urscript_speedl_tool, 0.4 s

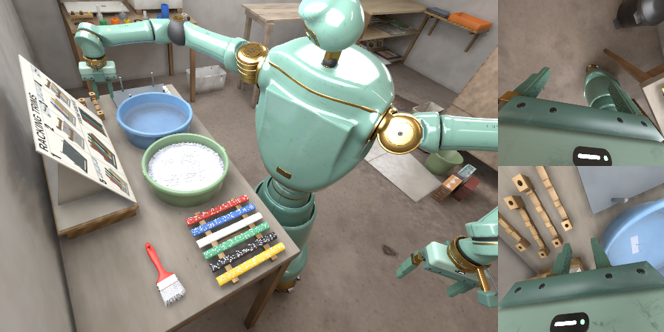R -458 616 910, -1 100 0, 92 0 38, 37. L 515 584 257, -1 100 -1, -95 0 30, 110. Base. Camera 1520, 11 70 70, 99 -15 0

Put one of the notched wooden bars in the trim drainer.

speedl(in_tool([0.062, -0.023, -0.001, -0.03, -0.03, 0.33]), a=5) # right
rq_move(170) # right
speedl(in_tool([0.000, 0.000, 0.000, 0.00, 0.00, 0.00]), a=5) # left
rq_move(0) # left
set_base([0.000, 0.000, 0.000])
